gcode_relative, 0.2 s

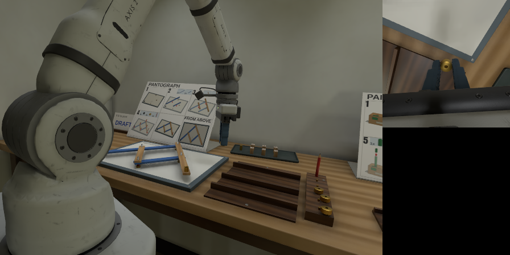R 549 86 866, 0 -1 -100, 66 75 -1, 19. Camera -26 -360 1038, 68 71 -18, 73 -68 5

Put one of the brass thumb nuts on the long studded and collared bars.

G91 G1 X-7.6 Y55.2 Z0.2 A0.1 B-0.1 C16.7 S11.1
